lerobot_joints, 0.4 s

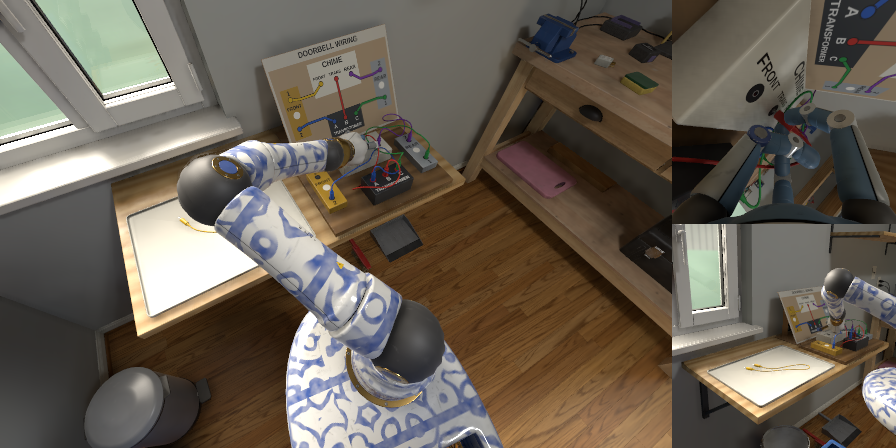R joints -43 63 -64 113 -31 -8 98, 617 -193 921, 54 -63 -56, 35 -43 83, 18, tips 0 28 102, 11 3 138, -11 3 138. Torso joints 528. Base. Camera 6 126 1539, 51 -19 -84, -35 -94 0
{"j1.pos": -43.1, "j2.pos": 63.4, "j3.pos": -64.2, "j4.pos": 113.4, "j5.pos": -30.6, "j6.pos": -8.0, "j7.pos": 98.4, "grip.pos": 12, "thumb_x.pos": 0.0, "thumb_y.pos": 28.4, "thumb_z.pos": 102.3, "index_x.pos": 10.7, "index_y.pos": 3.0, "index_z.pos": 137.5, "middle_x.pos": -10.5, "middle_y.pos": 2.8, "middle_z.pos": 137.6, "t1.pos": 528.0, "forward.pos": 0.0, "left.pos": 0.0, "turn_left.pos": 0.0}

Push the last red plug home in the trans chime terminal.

{"j1.pos": -43.1, "j2.pos": 63.2, "j3.pos": -64.2, "j4.pos": 113.4, "j5.pos": -30.7, "j6.pos": -7.9, "j7.pos": 98.4, "grip.pos": 22, "thumb_x.pos": 0.0, "thumb_y.pos": 27.9, "thumb_z.pos": 101.8, "index_x.pos": 19.2, "index_y.pos": 10.4, "index_z.pos": 134.9, "middle_x.pos": -18.2, "middle_y.pos": 10.3, "middle_z.pos": 135.0, "t1.pos": 527.9, "forward.pos": 0.0, "left.pos": 0.0, "turn_left.pos": 0.0}
